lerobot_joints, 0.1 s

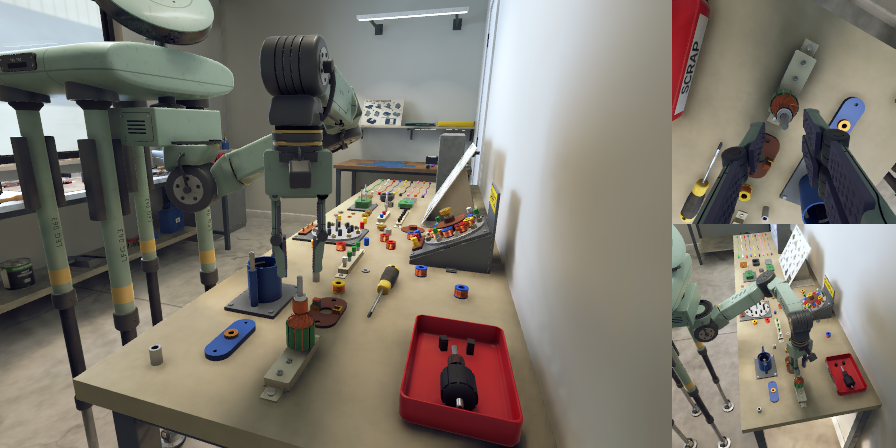R joints -22 112 78 97 66 99 -20, 640 -252 152, 0 0 -100, -86 -50 0, 35. Torso joints 617. Base. Camera 872 -671 331, -38 89 -26, 92 39 1
{"j1.pos": -21.8, "j2.pos": 112.4, "j3.pos": 77.6, "j4.pos": 97.4, "j5.pos": 66.1, "j6.pos": 98.5, "j7.pos": -20.1, "grip.pos": 29, "t1.pos": 617.4, "forward.pos": 0.0, "left.pos": 0.0, "turn_left.pos": 0.0}

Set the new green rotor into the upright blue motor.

{"j1.pos": -21.8, "j2.pos": 112.3, "j3.pos": 77.6, "j4.pos": 97.3, "j5.pos": 66.1, "j6.pos": 98.6, "j7.pos": -20.0, "grip.pos": 29, "t1.pos": 617.4, "forward.pos": -0.1, "left.pos": 0.0, "turn_left.pos": 0.0}
